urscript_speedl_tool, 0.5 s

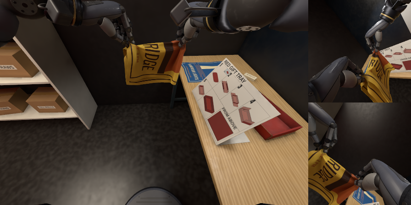R 83 158 394, -11 88 45, -23 -47 85, 0, tips 16 38 125, 21 53 126, 3 51 127, -13 47 122, -28 49 109. L -79 158 387, 36 88 30, -67 47 -58, 0, tips 16 -40 125, 24 -53 127, 4 -52 126, -13 -47 122, -28 -49 109. Base. Head 0 49. Camera 1441, 0 75 66, 100 0 0

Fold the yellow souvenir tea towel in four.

speedl(in_tool([-0.002, 0.000, -0.002, 0.00, 0.00, 0.00]), a=5) # right
rq_move(255) # right
set_thumb([0.000, 0.000, 0.000]) # right
set_index([0.000, 0.000, 0.000]) # right
set_middle([0.000, 0.000, 0.000]) # right
set_ring([0.000, 0.000, 0.000]) # right
set_little([0.000, 0.000, 0.000]) # right
speedl(in_tool([0.001, -0.002, 0.000, 0.00, 0.00, 0.00]), a=5) # left
rq_move(255) # left
set_thumb([0.000, 0.000, 0.000]) # left
set_index([0.000, 0.000, 0.000]) # left
set_middle([0.000, 0.000, 0.000]) # left
set_ring([0.000, 0.000, 0.000]) # left
set_little([0.000, 0.000, 0.000]) # left
set_base([0.049, 0.000, 0.014])
set_head([0.00, 0.00])
